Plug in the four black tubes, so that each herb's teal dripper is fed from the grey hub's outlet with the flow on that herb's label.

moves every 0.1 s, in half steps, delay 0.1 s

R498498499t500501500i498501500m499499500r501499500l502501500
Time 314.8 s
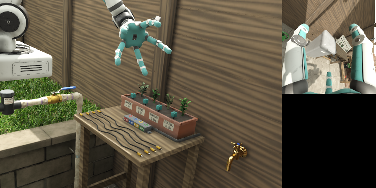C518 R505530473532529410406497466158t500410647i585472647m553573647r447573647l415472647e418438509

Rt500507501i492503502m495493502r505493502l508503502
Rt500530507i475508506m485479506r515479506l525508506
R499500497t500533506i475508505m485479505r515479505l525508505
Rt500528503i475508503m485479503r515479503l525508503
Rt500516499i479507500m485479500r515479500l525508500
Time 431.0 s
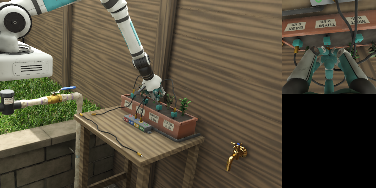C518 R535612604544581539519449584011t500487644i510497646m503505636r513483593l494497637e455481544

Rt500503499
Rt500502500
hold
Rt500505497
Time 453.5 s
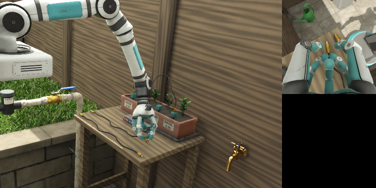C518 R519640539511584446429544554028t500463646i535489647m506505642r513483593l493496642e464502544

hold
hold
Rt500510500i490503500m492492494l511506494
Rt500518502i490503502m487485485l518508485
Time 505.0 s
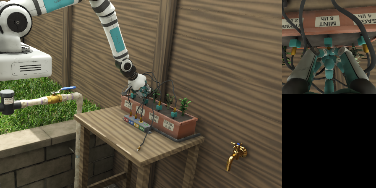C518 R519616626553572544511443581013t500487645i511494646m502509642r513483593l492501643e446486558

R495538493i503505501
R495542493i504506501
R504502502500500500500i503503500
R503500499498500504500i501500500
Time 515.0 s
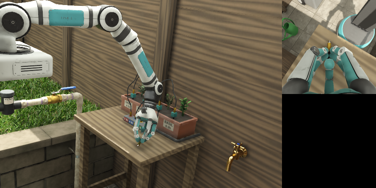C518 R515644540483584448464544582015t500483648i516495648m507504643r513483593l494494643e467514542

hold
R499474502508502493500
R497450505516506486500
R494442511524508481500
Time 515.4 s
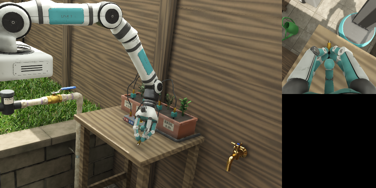C518 R515643540485585450466543583015t500483648i516495648m507504643r513483593l494494643e467511541

R492450516525508479500
R491456520526508477500
R492464523526508480500
R493470526526508480500
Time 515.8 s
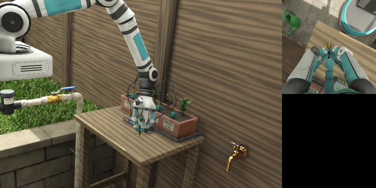C518 R514631545498595469478530593015t500483648i516495648m507504643r513483593l494494643e463491538

R493474526526508480500
R492478528528508481500
R494480528528510481500
R495484531528510481500
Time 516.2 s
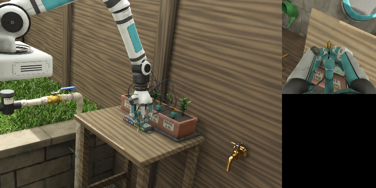C518 R513627552511599488487513598015t500483648i516495648m507504643r513483593l494494643e459479535

R495486531528510481500
R495488531528510481500
R496490534528510481500
R495494536529510484500
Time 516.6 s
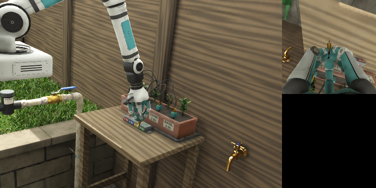C518 R513624559523597505494496600015t500483648i516495648m507504643r513483593l494494643e456473534

R496496537529508484500
R500500538530508482500
R501502541530510482500
R503506542529510484500
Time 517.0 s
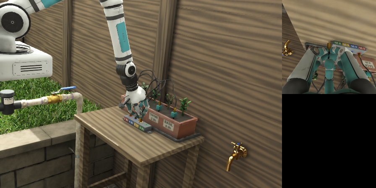C518 R513624569538589525500473596015t500483648i516495648m507504643r513483593l494494643e455473534

R506510544531508485500
R513518548531508485500
R519524549529506484500
R524528544520502488500
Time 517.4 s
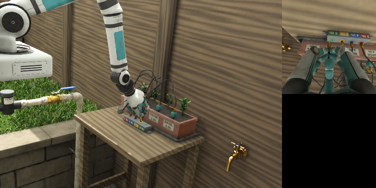C518 R516626580550577541502452588015t500483648i516495648m507504643r513483593l494494643e458480538

R523526533511500492500
R516516517
hold
hold
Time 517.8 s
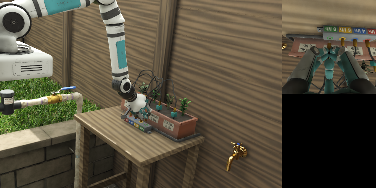C518 R520631586553571546500446584015t500483648i516495648m507504643r513483593l494494643e460489542

hold
hold
hold
R500502500
R501508503
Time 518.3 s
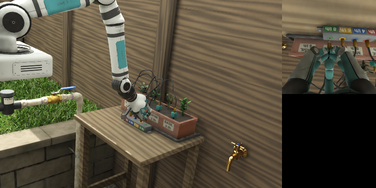C518 R520631586553571546500446584015t500483648i516495648m507504643r513483593l494494643e461489542

R503510504
R504508505
R504506505
R504506502
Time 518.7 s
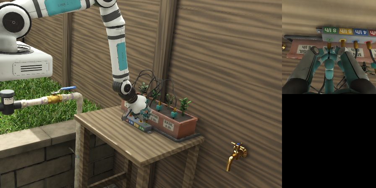C518 R521633587553571546500446584015t500483648i516495648m507504643r513483593l494494643e461491542

R504504502
R502504501
R502502501
R502502501
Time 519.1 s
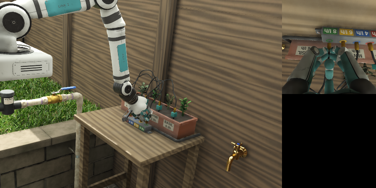C518 R522635588553571546500446584015t500483648i516495648m507504643r513483593l494494643e461493543

R500506500
R499508497
hold
hold
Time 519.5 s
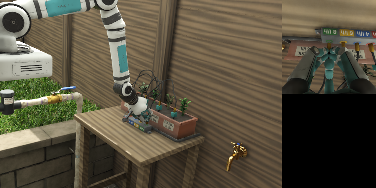C518 R522635588553571546500446584014t500484648i516495648m507505643r513483593l493495643e462494543

hold
R497504496
R494504494502500501500
R495506493503500504500
R497510494
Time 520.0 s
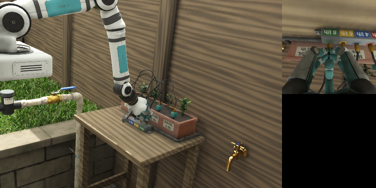C518 R522636588553571546500445584014t500484648i516495648m507505643r513483593l493495643e462494543

R496514495
R496516495500500500500
R497516496
R496520495l519508485
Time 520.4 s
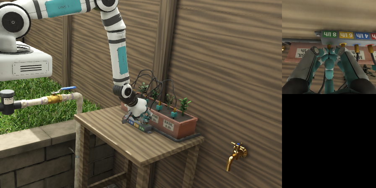C518 R522637587553570547500444583014t500485648i515495648m506506643r513483593l492496643e463495543

R496522495i498500498l519507485
R494524494i497500498m488483485
R494526494i497500498m489483485l520506485
R494528494m491482485l519506485
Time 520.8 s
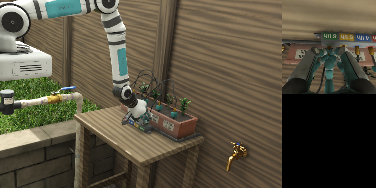C518 R522639587553570548500444583013t500486647i513496646m501508642r513483593l491498643e463497543

R492528494i499499500m494480485l520504485
R492532494i500498501
R496532495i501498502l519504486
R496536495i502499502
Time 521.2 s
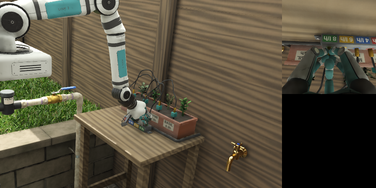C518 R521640587554569548499444583013t500486647i512495646m501509641r513483593l491499642e463499543

R501500498499500502500i501500501
R500498500498500504500i500501499
Rl518505487
R497506496t500502499i498502498l517506487
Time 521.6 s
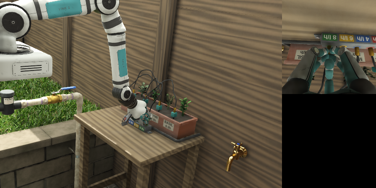C518 R521639587554570548499444583012t500485647i515495648m503505641r513483593l494496641e463498543

Rt500503498i497502498
Rt500505497i496503498m492483486l517506486
Rt500506496i495502498
R497506494498500504500t500484498i510497499m506509500l490497500
Rt500485497
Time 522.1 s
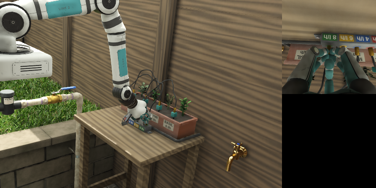C518 R522639587553570548499444583012t500486646i514496647m503505641r513483593l494496641e463498543

Rt500483498i510496500m507508500l490497500
Rt500486501i512495500m507507505l491498505
Rt500491503i513495501m503503505l496500505
Rt500490505m501501504
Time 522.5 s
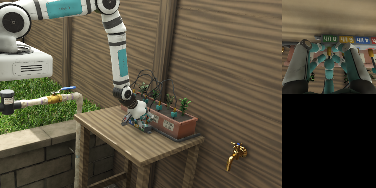C518 R521640587552571547500445583032t500467644i527491646m511516643r513483593l482493643e463498543

Rt500489506i509497502l501501502
Rt500487505i512496502
Rt500486505i513494503
Rt500485503i514494503
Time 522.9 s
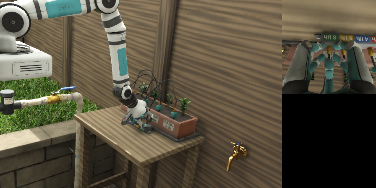C518 R521639587553571547500445583034t500465647i534490646m511516645r513483593l482494646e463497543

Rt500486502i513493503
R497510496500500500500t500487500i512493503
hold
hold
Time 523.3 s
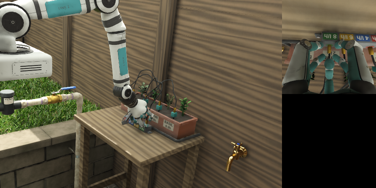C518 R522638587553571547500445583037t500461647i536489647m511516645r513483593l482494646e463497543

R482494483499502502500
R466476471497502505500
R455456460497502505500t500508500i495501499m500500501
R451446456497502505500t500511499
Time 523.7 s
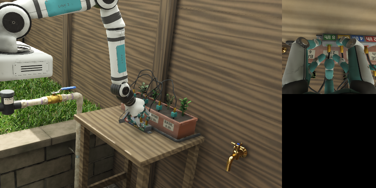C518 R517635583551573546502446584043t500452648i545483649m511516645r513483593l482494646e462493542

R457456461498502504500i491505498m500499501
R479480480499502502500l500500501
hold
hold
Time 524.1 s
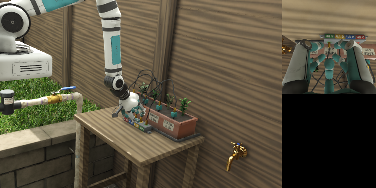C518 R510628577550574544504447585035t500463647i535489647m511515646r513483593l482494646e459482538

hold
hold
R482478483499500502500
R464458470500502504500
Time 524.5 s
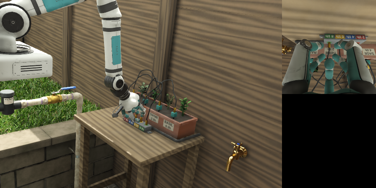C518 R510628577550575544505447585035t500463647i535489647m511515646r513483593l482494647e459482539

R452454459499502506500
R447462454496502507500
R454472458496504507500
R465480468
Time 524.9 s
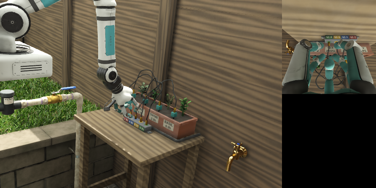C518 R500619568547578542508449586035t500463647i535489647m511515646r513483593l482494647e454472534

R480490483499502502500
hold
hold
hold
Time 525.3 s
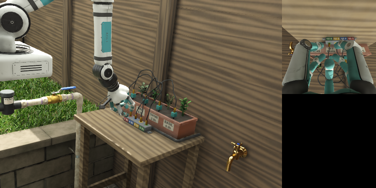C518 R496618565547579540511450586035t500463647i535489647m511515646r513483593l482494647e452468532

R499498497
hold
hold
hold
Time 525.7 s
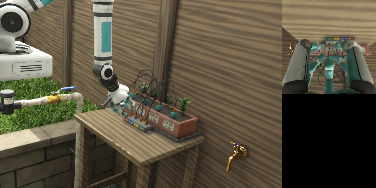C518 R496618565547579540510450586035t500463647i535489647m511515646r513483593l482494647e452468532

hold
hold
hold
hold
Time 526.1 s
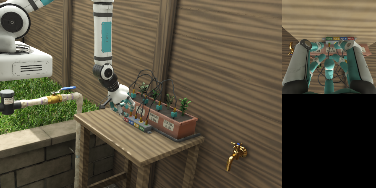C518 R496618565547579540510450586035t500463647i535489647m511515646r513483593l482494647e452468532

done
